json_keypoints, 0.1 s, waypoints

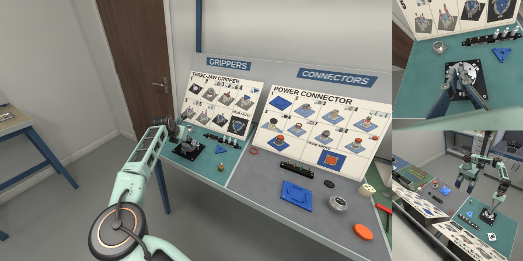R 520 550 89, 67 9 -73, 14 -99 1, 7. Base. Camera -5 180 606, 70 41 -59, 51 -86 0
{"arm": {"points": [439.6, 539.0, 176.9, 518.6, 563.2, 88.9, 522.4, 536.9, 89.0]}, "base": [0.0, 0.0, 0.000]}

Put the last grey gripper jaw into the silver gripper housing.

{"arm": {"points": [432.6, 549.5, 171.1, 511.8, 571.0, 83.0, 514.8, 551.2, 83.1]}, "base": [-0.3, -0.3, 0.000]}
